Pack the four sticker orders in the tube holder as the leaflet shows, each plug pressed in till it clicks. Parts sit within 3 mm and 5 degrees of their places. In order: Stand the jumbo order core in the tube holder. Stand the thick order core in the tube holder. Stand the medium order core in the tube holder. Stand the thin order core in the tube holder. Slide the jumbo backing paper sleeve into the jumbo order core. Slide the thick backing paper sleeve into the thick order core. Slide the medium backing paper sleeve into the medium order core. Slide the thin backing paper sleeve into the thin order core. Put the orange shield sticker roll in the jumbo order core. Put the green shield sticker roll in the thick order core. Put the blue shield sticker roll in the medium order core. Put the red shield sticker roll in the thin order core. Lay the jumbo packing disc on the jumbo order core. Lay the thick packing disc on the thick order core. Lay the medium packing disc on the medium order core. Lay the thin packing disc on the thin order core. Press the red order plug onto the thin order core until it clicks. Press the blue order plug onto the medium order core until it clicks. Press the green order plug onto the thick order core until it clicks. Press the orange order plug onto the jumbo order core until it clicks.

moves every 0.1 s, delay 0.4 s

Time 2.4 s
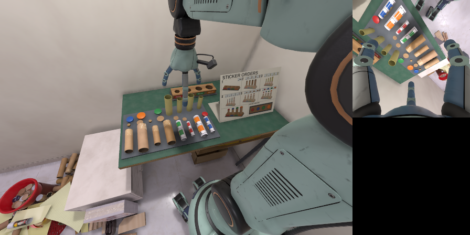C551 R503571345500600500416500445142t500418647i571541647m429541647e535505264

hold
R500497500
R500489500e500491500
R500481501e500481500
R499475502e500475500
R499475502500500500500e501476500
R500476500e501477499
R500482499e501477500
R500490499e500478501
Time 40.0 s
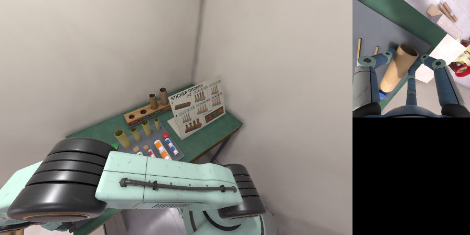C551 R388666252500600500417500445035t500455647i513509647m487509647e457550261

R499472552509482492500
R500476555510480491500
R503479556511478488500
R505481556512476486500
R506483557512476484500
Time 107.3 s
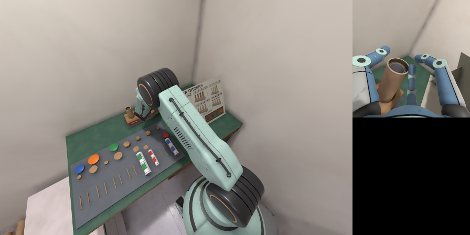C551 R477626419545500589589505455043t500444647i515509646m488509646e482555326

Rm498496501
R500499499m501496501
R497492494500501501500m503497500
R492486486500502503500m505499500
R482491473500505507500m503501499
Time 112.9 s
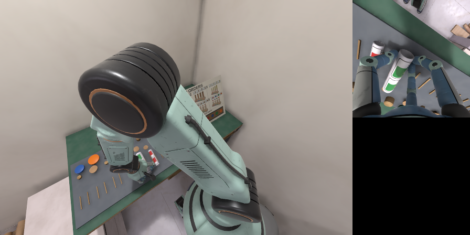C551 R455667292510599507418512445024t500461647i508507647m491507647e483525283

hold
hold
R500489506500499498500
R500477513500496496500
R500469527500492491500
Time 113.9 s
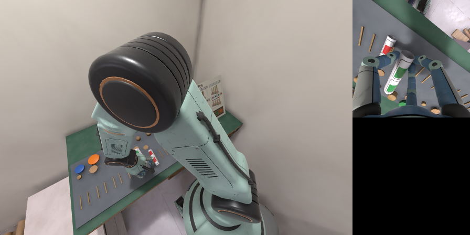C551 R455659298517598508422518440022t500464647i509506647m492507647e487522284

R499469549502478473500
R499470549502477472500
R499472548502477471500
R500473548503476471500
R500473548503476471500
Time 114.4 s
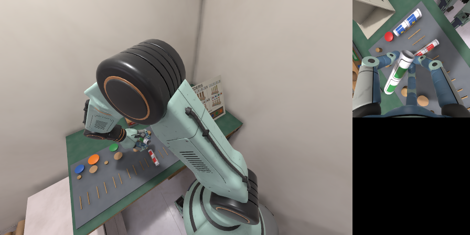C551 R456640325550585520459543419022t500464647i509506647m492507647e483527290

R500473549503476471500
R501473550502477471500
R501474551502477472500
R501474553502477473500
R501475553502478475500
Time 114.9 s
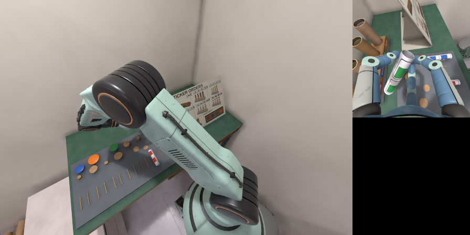C551 R456622354572548551527548417022t500465647i509506647m492507647e474538297

R501476554502480477500
R502478554502482479500
R502483552502485483500
R501490546501488487500
R500501533501492492500
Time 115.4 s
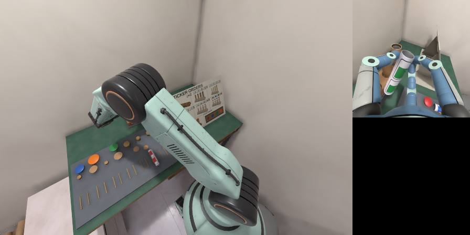C551 R457607383561514578574524438022t500465647i509506647m492507647e476540304

R499508519
R499507508
hold
hold
hold
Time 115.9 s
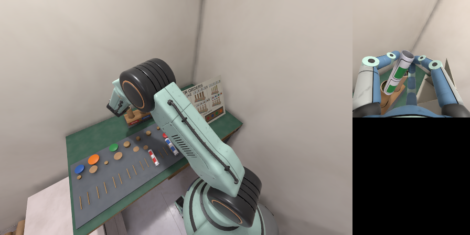C551 R457602406546500589589505454022t500464647i509506647m492507647e479543312

hold
hold
hold
R502502501502500499500
R503503502505500497500
R502504502
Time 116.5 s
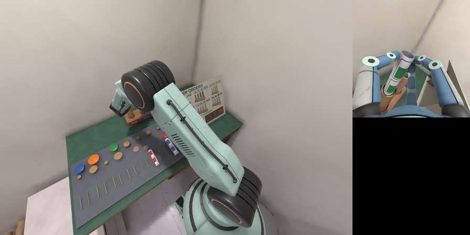C551 R457603407545500589589505455022t500464647i509506647m492507647e479544312

R501504501
R501504500
R500505500
R500506500
R500507500
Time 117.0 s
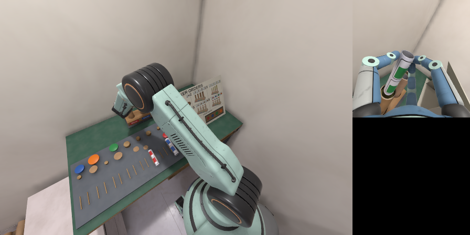C551 R458604408545495589589505455022t500464647i509506647m492507647e478546313

R500509500
R500512500
R500520500
R500528500
R499535501
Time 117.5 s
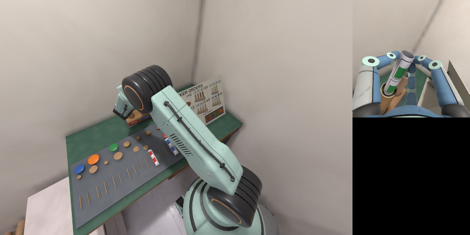C551 R458608408545495589589505455022t500464647i509506647m492507647e477548315

R499537501
R500532500
R500523500
R500513500
hold
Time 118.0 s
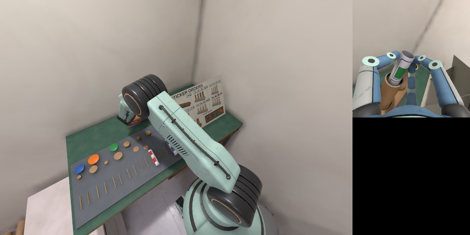C551 R458624408545495589589505455022t500464647i509506647m492507647e473559318

Rt500505500i499499499m500498500
Rt500508499i499498498m499496500
Rt500493500i504501500m495500500
Rt500491500i505500500
Rt500491500i505499500m495499500
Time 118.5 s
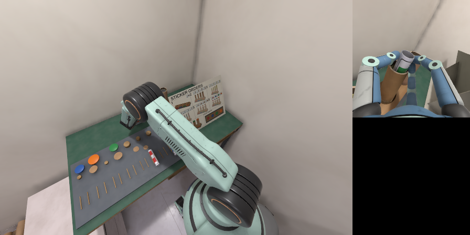C551 R458630408545495589589505455022t500464647i509506647m492507647e471564320

Rt500491499i505502500m496501499
Ri502502500m497502499
Rt500497500i500502501m497504500
Rm498506501
Rt500501500m499506502
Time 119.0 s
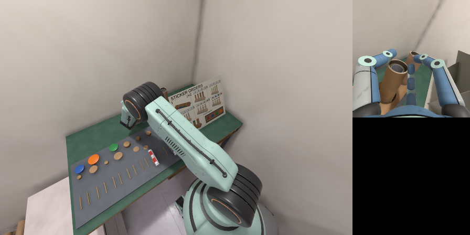C551 R458630408545495589589505455034t500454647i514507647m487507647e471564320

Rm501502501
Rm501498501
Rm502496500
hold
Rm501498499
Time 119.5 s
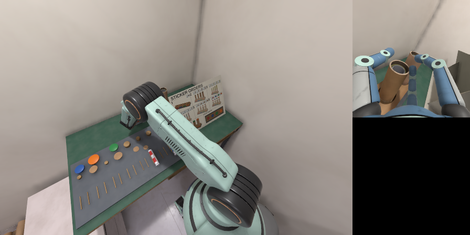C551 R458630408545495589589505455041t500451647i514509648m485514647e471564320

R500499499
R501492493500501501500
R503486485500503504500
R508493471500508510500m499499500
R513504459499513517500i501500499
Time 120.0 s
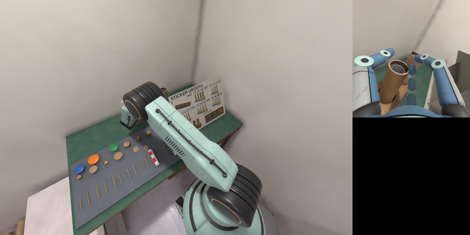C551 R458630408545495589589505455038t500452647i514509648m487510647e471563319

R516510454499518523500m498499500
R516512453499522527500
R516513456498523529500
R515512459498523530500
R514512461498524530500
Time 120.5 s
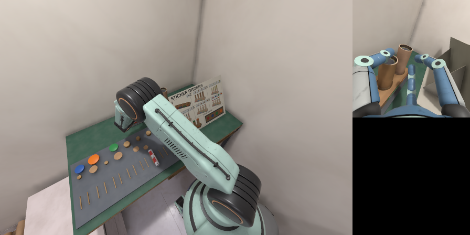C551 R464629391560508580577524441038t500451647i514508647m486509647e471554312

R514512463498524529500
R514512464498524529500
R515512464498523530500
R515512464498523530500
R516512464498524530500
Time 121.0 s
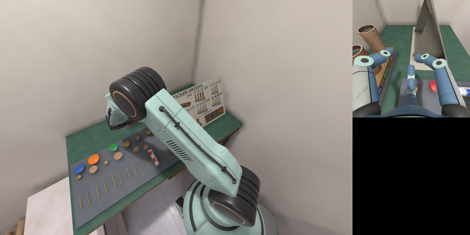C551 R472636368573546551525552418039t500451647i515509647m485509647e476542306

R516514463498523529500
R517515461498523529500
R519517457498523530500
R520518455498522529500
R519519456498519525500
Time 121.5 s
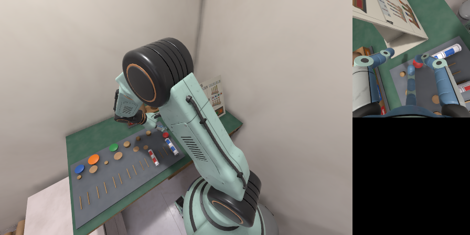C551 R480644347553582522462547420039t500451647i515509647m485509647e492526301

R517519460499516520500
R512516470499510513500
R508512481499504506500
R504507491
hold
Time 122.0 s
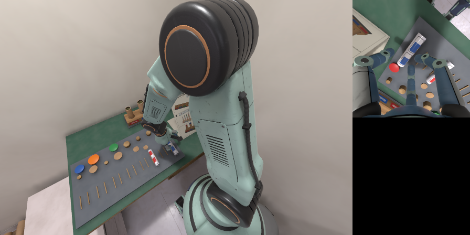C551 R488654324515599508420517442039t500451647i515509647m485509647e508514293

hold
hold
Rt500507500i496498500m504498500
hold
hold
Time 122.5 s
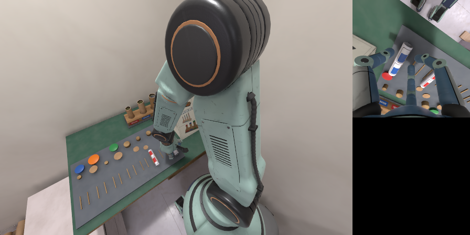C551 R490658318510599507417512445039t500451647i515509647m485509647e509514293

Ri496498500m504498500
Ri497498500m503498500
hold
hold
hold
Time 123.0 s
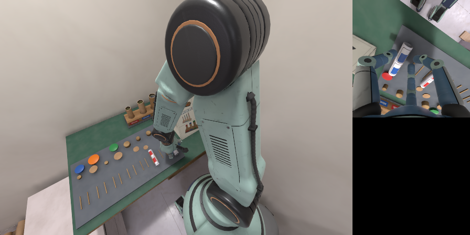C551 R490658318510599507417512445029t500458647i511507647m489506647e509514293

hold
R503511500
R506522501
R507524502
R505519502
R503511501
hold
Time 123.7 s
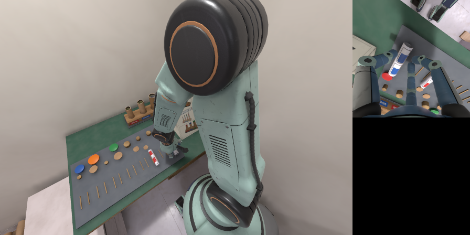C551 R491661318510599507417512445025t500458647i509505647m491505647e505517297

hold
Rt500508500
hold
Rt500508501
Rt500507501
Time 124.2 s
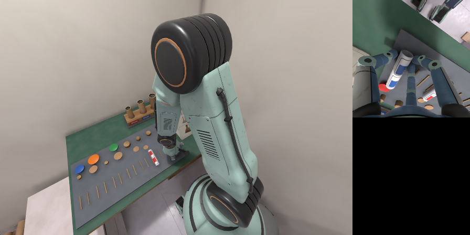C551 R493668319510599507417512445025t500458647i509505647m491505647e502520301

Rt500508500
Rt500510498i500498499m501498499
Rt500513497m501496499
Rt500514496i500496499m501494498
Rt500514496i500495499m501493498
